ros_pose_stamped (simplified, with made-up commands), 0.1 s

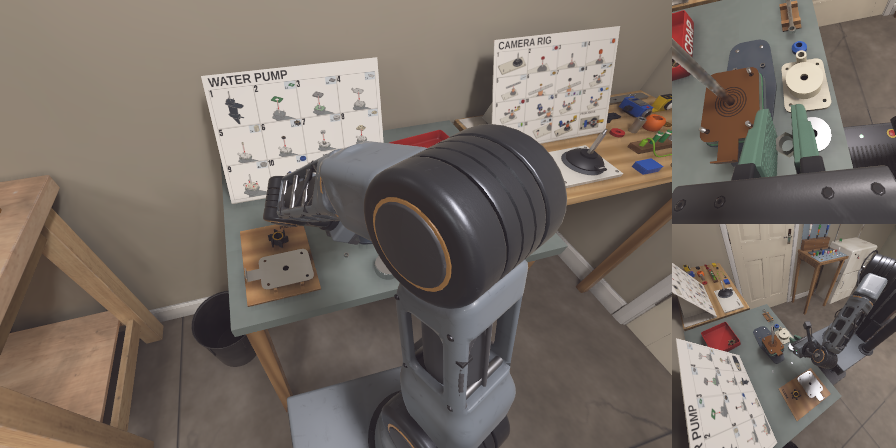R 395 -31 133, 2 -87 -50, -100 -3 0, 17. Base. Head -14 49. Camera 16 147 590, 64 -16 -75, -25 -97 0
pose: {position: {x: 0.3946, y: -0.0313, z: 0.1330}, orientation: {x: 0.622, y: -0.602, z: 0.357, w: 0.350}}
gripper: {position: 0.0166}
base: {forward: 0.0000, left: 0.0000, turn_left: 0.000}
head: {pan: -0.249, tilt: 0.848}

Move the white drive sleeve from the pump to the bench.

pose: {position: {x: 0.3739, y: -0.0131, z: 0.0816}, orientation: {x: 0.621, y: -0.607, z: 0.354, w: 0.348}}
gripper: {position: 0.0000}
